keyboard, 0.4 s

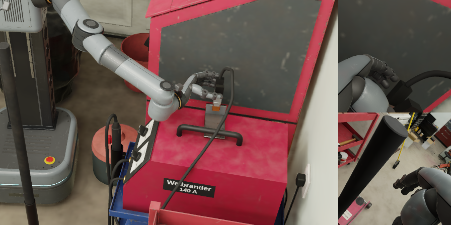R -480 1069 1290, 0 100 0, 1 0 -100, 96, tips 17 -13 122, 29 106 124, 6 107 125, -18 107 121. L 235 1210 1422, 99 12 7, 7 3 -100, 72, tips 17 -2 123, 28 -91 125, 6 -91 125, -16 -91 121. Camera 2215, 4 68 73, 100 -6 0

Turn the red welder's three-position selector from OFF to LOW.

L> a2 r1 s1
